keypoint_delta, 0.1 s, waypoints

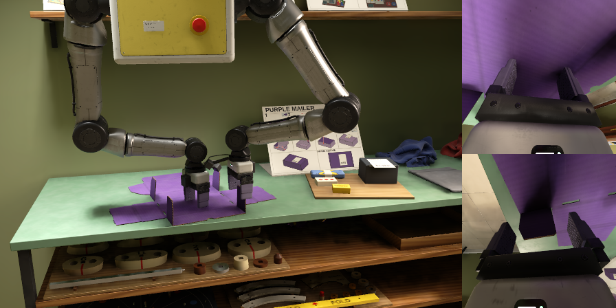R 23 467 1356, 0 100 0, -35 0 93, 94. L -124 513 1395, 0 100 0, 58 0 -81, 74. Base. Camera 534, 0 25 97, 100 1 0

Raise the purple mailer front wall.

R504516499498500498504500500 L496500511505500492495499509 B500500500
